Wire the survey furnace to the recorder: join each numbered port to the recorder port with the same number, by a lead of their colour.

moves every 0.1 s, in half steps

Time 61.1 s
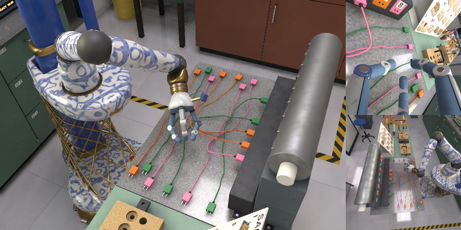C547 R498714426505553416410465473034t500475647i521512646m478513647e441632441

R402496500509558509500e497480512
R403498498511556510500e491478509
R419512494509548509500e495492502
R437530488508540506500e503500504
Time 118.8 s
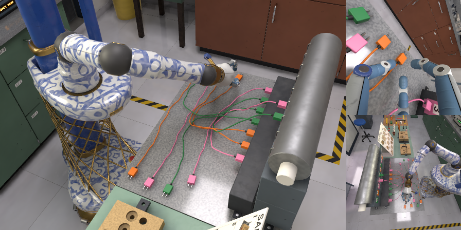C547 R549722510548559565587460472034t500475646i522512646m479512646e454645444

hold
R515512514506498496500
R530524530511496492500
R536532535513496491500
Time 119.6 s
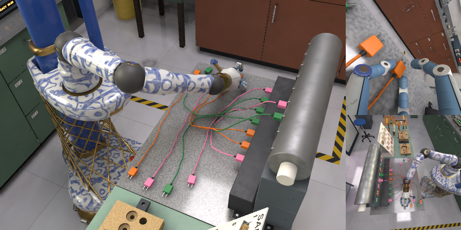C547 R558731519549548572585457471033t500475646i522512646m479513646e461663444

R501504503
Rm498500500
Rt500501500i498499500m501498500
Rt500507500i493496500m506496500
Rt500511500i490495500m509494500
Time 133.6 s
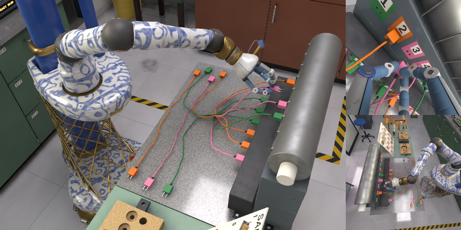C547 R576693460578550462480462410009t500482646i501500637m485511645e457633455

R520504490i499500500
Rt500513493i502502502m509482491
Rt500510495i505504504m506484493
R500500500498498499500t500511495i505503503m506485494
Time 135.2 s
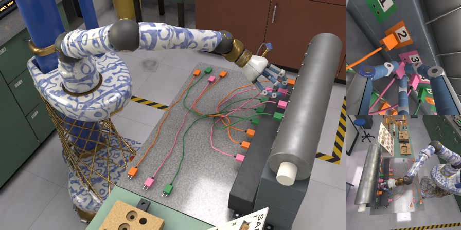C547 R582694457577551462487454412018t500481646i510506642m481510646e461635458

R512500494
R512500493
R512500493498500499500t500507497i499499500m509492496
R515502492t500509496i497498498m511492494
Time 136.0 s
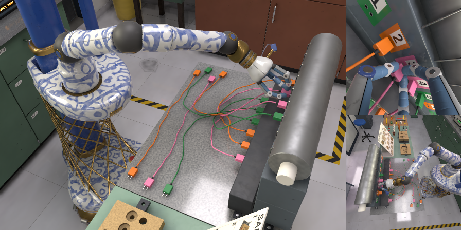C547 R585694456577551461487454412012t500482645i504502639m482510645e463637459

R512502493i496498497
R513502491t500513494i498499499
hold
Rm520488490
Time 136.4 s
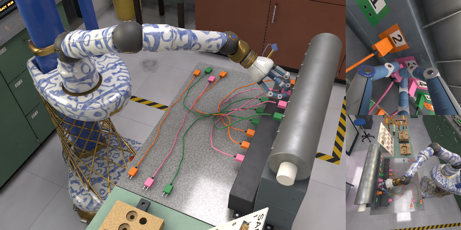C547 R586694456577551461487454412009t500483644i500500636m483511645e463638459

hold
hold
R504500495t500507497m510493495
R498500499t500499500m500499500
Rt500499500i501501500m499500500
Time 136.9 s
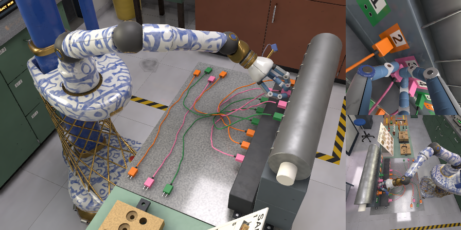C547 R586694456577551461487454412011t500482645i500500636m482512646e463637459

Rt500498500i502501500m498500500
R501500498500500500500t500498500i503502501
R498500499m499500500
R497500501
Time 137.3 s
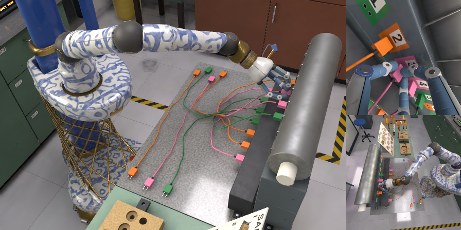C547 R586694455577551461487454412015t500479645i503501637m481512646e463637459

R495500502
R489502504503500499500e494500490
R484502506t500501500e491498487
R481502507503502499500
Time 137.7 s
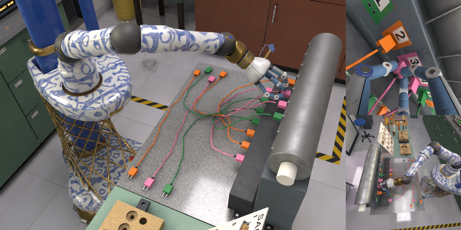C547 R583694456577551462486455412015t500479645i503502637m480512646e462637457

R479502507504502497500t500499502i512507509m500499501
R479504507t500501502i510506509m505496501
R481504507503500499500t500502501m507495501
R488502506t500505500m504497500
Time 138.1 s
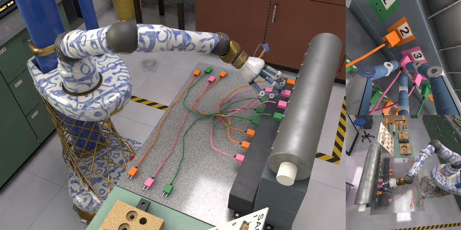C547 R579695458578551462485457411018t500481647i513507646m485509647e459635456

R496500500t500505500m504498500
Rt500513494i484491491m516491490
Rt500502500i500500501m502499500
Rt500507497i491495495m509495495
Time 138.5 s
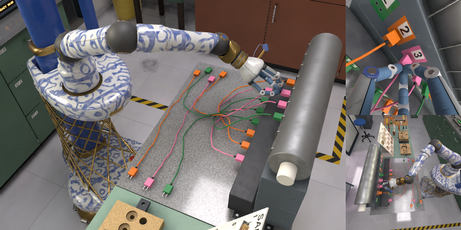C547 R579695458577551462485457411004t500489645i507504644m492505644e459635456

R503500499t500506498i493496496m508495496
R508500497t500497502i505503503m496502503
R512498494t500494503i507504504m494504504
R512498493t500494503m493505504
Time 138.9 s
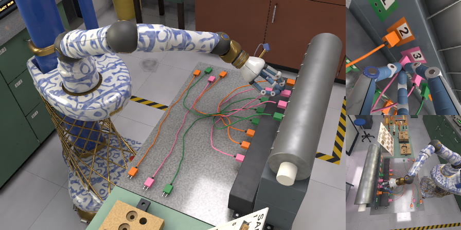C547 R580695458577551462485457411008t500486646i511506646m490502644e459635456

R515500492t500497501i503502501m494507504
R518502491t500500499m495508504
R521504488t500501500m495509505
R523504484t500501500
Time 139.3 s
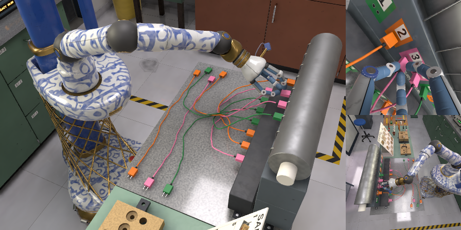C547 R580694458577551462485457411013t500484647i512507647m486501644e460635457

R526506483m496509506
R526508483m496510506
R523508484t500502500m497511506
R525510485m499514505
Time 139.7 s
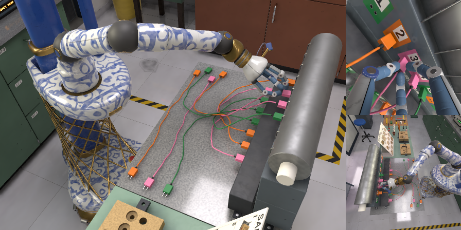C547 R582693457577552463485457411014t500484647i512507647m485501645e460636457

R525510485t500502499m499515506
R523512484m500516506
R519512487t500499499i503502500m497518506
R511512492m497520506
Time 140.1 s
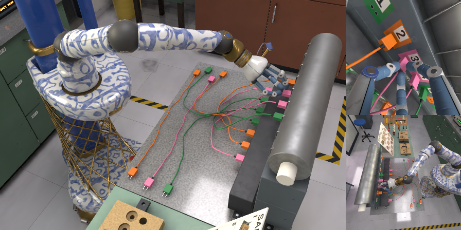C547 R581694457577552462485457411015t500484646i514508647m486503645e461636457

R502510496t500498499m494519506
R492506498t500495500i504502500m491521506
R484500501t500497501i502501500m491519505
R474494512t500494501i505503500m496499498
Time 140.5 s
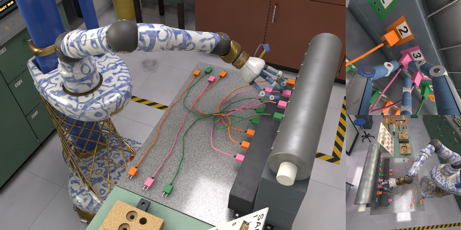C547 R579694458577551462485457411031t500480647i517510647m479523651e459634456

R476490513t500498500i502501500m502490496
R483494507t500495500i505503500m499491496
R488494506
Rm498499499
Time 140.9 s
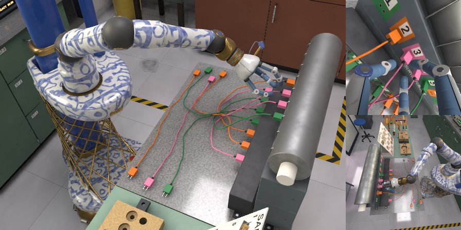C547 R576693460578551462485457411034t500475647i522512647m478513646e457631456

R497498501
hold
hold
R483486507500494500500e483488490
R463476518500486500500e462472482
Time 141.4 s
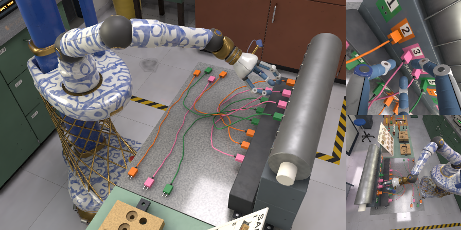C547 R573691461579551465488457411035t500475647i522513647m478513646e455630455

R436482536499474502500e441460476
R420498557500462504500e428460470
R406518570500452504500e423472461
R400532579500446504500e427490454
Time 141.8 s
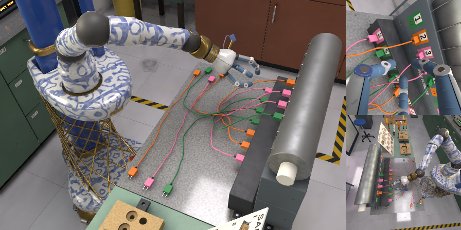C547 R556692474584552488514456411035t500475647i522513647m478513646e441623449

R398540582500442504500e432504452
R400540583500442504500e438512454
R399540585500442504500e445518458
R399540585500442504500e453520464
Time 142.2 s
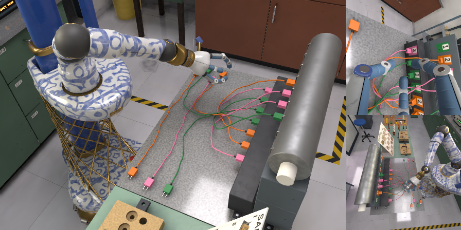C547 R535701492581555521549456425035t500475647i522513647m478513646e428625439

R399540585500442504500e463518471
R402538584499442506500e473516478
R402540584499440506500e485514484
R407540582502442505500
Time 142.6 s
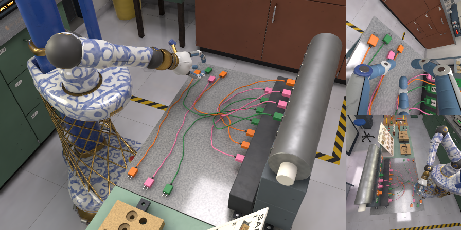C547 R515709511564557551576457451035t500475647i522513647m478513646e423629434

R426546571502450505500
R453552557500460504500
R481552540499474502500
R500544522499486502500
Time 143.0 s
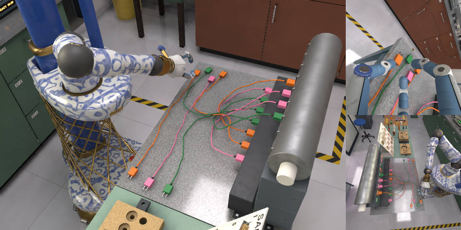C547 R506719522549558564586459471035t500475647i522513647m478513646e429636432

R504526511
hold
hold
hold
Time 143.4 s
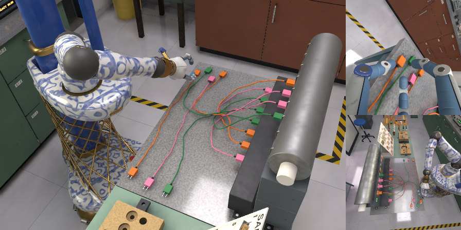C547 R506722523548559565587459472035t500475647i522513647m478513646e432638433

R500500500
R502502501500498500500
R510506507503494499500
R521514512503488499500
R529522518503482499500
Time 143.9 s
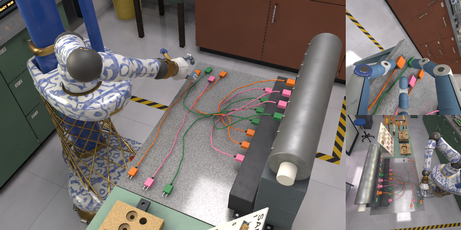C547 R508723524545558568588459476035t500475647i522513647m478513646e435640433

R533526523504480497500
R528526520504484497500
R521526517503490499500
R512524512
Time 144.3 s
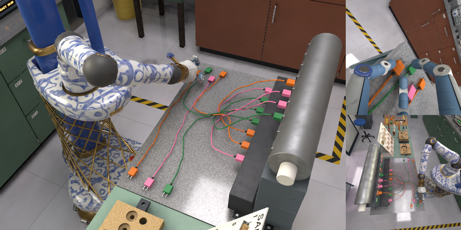C547 R514729529538556574590459485035t500475647i522513647m478513646e444647435

R506520510
R503510504498500499500
Rm499499501
R502504501
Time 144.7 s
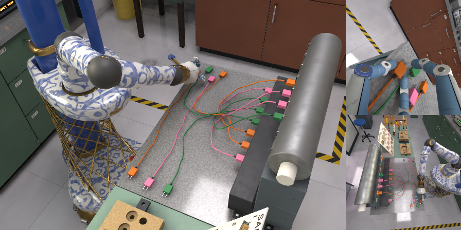C547 R515731530537556574590458487034t500476646i522513647m479514646e445649435

Rt500505500i495497500m502496501
Rt500510500i490494500m507494500
Rt500503500i496498500m502497500
Rt500505498i492496497m507493497
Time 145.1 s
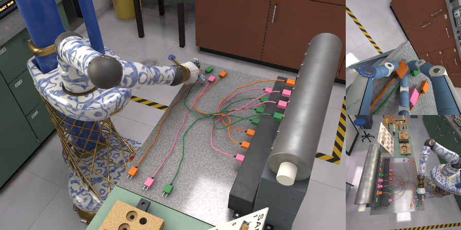C547 R515731530537556574590458486023t500481647i516509647m483513647e446649435

Rt500513494i485491491m516487491
Rt500519491i479488487m522484486
Ri485491490
Ri493496496m517483488
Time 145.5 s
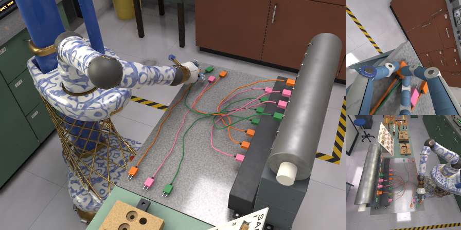C547 R515732530537556574590458486009t500483646i503502639m488514645e446649435

hold
hold
R497480496
R495454491500504500500
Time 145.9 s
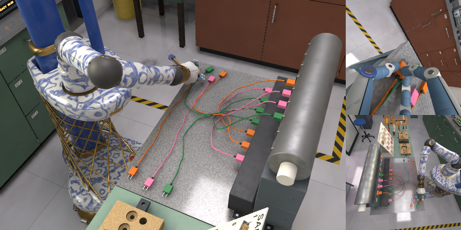C547 R515730530537556574590458486009t500483646i502501639m488514646e445648435

R494420486500516500500
R491400478502530501500
R490406451502542501500
R495426422502548501500
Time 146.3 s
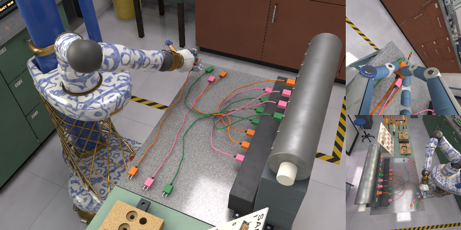C547 R514712523551556565586459469009t500483646i502501639m488514646e432633436

R502460394502546501500
R510490378500542500500
R511506370500542500500
R512510373500540500500
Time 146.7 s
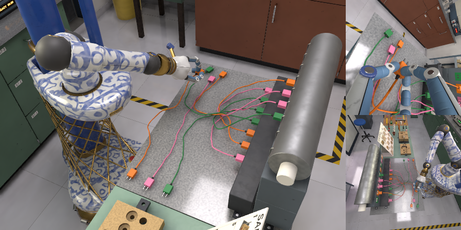C547 R515707498569556546571460443009t500483646i502501639m488514646e414629432

R513510371500540500500
R513510371500540500500
R512510373499540502500
R513510371499540502500e469512492
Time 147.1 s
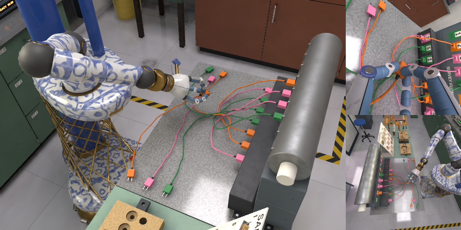C547 R518709471579556525552460425009t500483646i502501639m488514646e405631429

R513510371500540500500e476514491
R512510373500540500500e486512493
R514510374499540502500e494508495
R514510374499540502500
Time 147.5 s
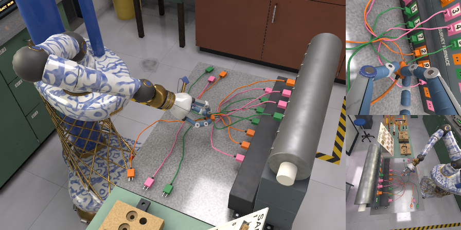C547 R521712443582557502529461413009t500483646i502501639m488514646e401634428

R515508372500540500500
R514510374500540500500
R516514379499538502500
R519518391499536502500
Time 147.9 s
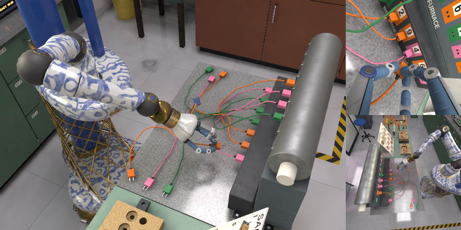C547 R523714415579558480504461408009t500483646i502501639m488514646e404636427

R524530423500530500500
R527540453498524499500
R528534478497516501500e533542487
R525522490499508502500
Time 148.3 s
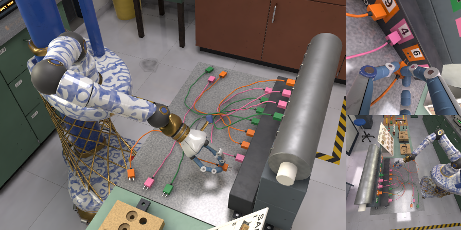C547 R528721402574558466488461409009t500483646i502501639m488514646e412643424

R514512498500504500500
R506504501
hold
hold
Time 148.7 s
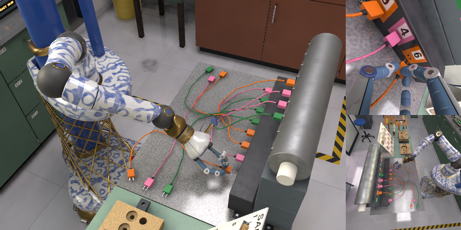C547 R530723402574558465487461409009t500483646i502501639m488514646e414645424

R502500501502502496500
R503500499506504492500
R503502499509506486500
R504502500510508485500
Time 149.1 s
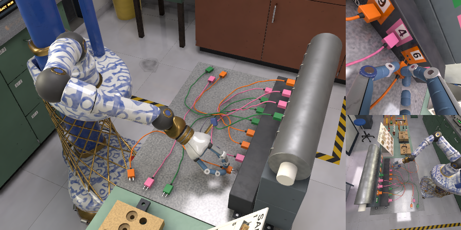C547 R530723402576555465482465408009t500483646i502501639m488514646e412650422

R504502497509508486500
R504500497505506489500
R506500496
R512500494
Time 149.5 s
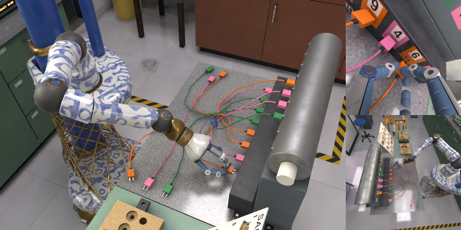C547 R531723401578551463476471408009t500483646i502501639m488514646e409656420

R513500495501500498500
R513500495
R511500496
R509500495
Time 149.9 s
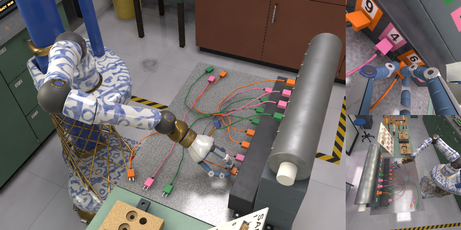C547 R534723400578550464475471407009t500483646i502501639m488514646e411657420

R509500495
R508500497
R505500498
hold
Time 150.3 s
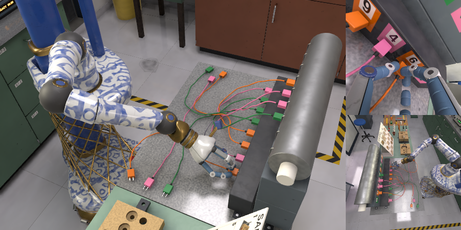C547 R535723399578550464475471407009t500483646i502501639m488514646e412657421

hold
R508500497
R512500494
R514500494
R514500494
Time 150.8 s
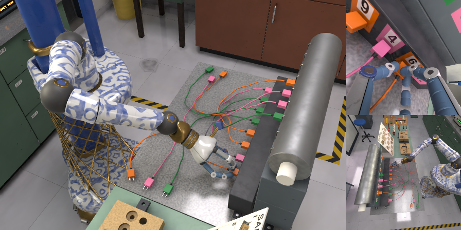C547 R536723399578551464475471407009t500483646i502501639m488514646e414657421

R514500494
R513500495
R514500494
R514500494
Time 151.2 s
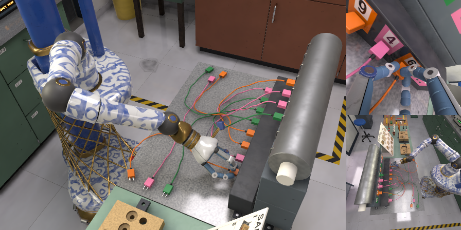C547 R536723398578551464476471407008t500483646i501501638m488514646e414656421

hold
hold
R508502497500500500500t500513494i497498499m514488491
R502502501t500504499i499499500m505495498
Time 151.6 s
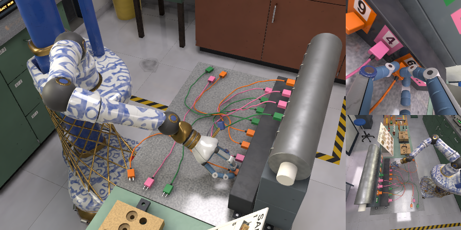C547 R537723398578551464476471407008t500483646i500501638m488514646e415656421

Rt500499500i501500500m499500500
R502502501t500499500i501501500m499500500
Rt500498500i502501500m499500500
R499500502t500498500i503502501m498500500
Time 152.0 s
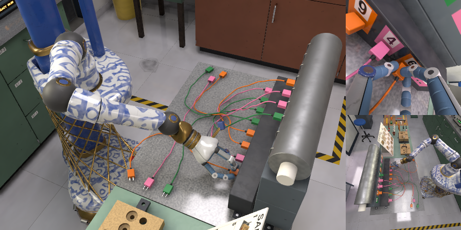C547 R537723399578551464476471407012t500481646i502501638m486516646e415656421

R496500503t500494500i508505503m494500500
R492498503i513508506m492500500
R480494508i514508506m492499500
R465486517500502500500t500498500i512506505m495497500
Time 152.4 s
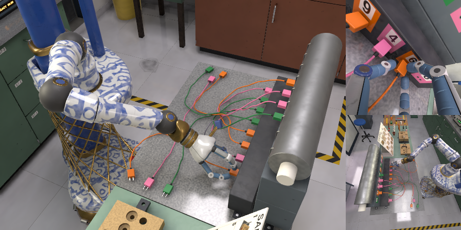C547 R534723400578551464475471407030t500476646i515509644m478516646e412656421

R448470526501512503500i508504503m499497500e462472502
R436458527502526505500i505503502
R439464522505540509500
R447480514507550512500i502501501
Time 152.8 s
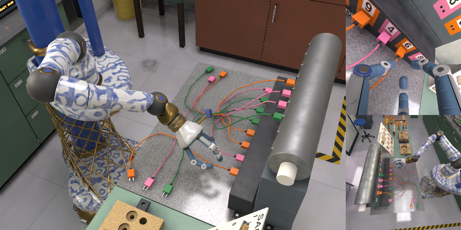C547 R521716404567555450458472414034t500475646i521512646m478513646e407648422

R454490509508554515500
R455492505508556515500e549470519
R454494504506556514500e548482516
R449496504505556513500
